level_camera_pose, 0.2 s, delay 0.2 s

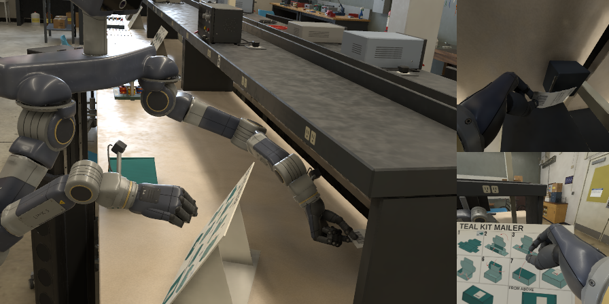R -53 510 1025, 53 69 50, 84 -37 -39, 0, tips 15 36 125, 16 58 126, 7 44 74, -10 40 66, -22 39 60. L 360 624 1169, 84 15 -52, 13 -99 -7, 0, tips 15 -42 123, 17 -50 125, 6 -44 65, -10 -40 58, -21 -40 52. Base. Camera 1623, 2 33 94, 100 -7 0
R487628506553569550584463461000t500500500i500500500m500500500r500500500l500500500 L590656542584515448513401493000t500500500i500500500m500500500r500500500l500500500 B500500500

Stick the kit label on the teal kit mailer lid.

R487627507553569550584463461000 L580653559576500435505400506000t506466480i508536475m500499498r500500499
